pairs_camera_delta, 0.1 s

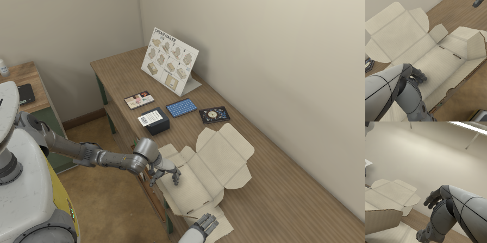R 80 387 985, 51 1 86, 52 -80 -30, 64, tips 12 11 134, 25 91 135, 7 91 135, -11 92 131. L -82 274 1177, -21 80 56, -90 6 -43, 96, tips 10 5 133, 25 -107 135, 7 -108 135, -11 -107 132. Base. Camera 1056, -1 -71 -70

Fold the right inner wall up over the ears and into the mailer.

R: position x=+3 y=+24 z=-4 rotation rx=-3.9 ry=+6.5 rz=+3.5 grip=+5 thumb thumb_x=+0 thumb_y=-2 thumb_z=+0 index index_x=+0 index_y=+2 index_z=+0 middle middle_x=+0 middle_y=+2 middle_z=+0 ring ring_x=+0 ring_y=+2 ring_z=+0 | L: position x=-2 y=+9 z=+4 rotation rx=-1.5 ry=-0.8 rz=+1.8 grip=+4 thumb thumb_x=+0 thumb_y=+0 thumb_z=+0 index index_x=+0 index_y=-1 index_z=+0 middle middle_x=+3 middle_y=-6 middle_z=+2 ring ring_x=+0 ring_y=+0 ring_z=+0 | base forward=+0 left=+0 turn_left=+0.0
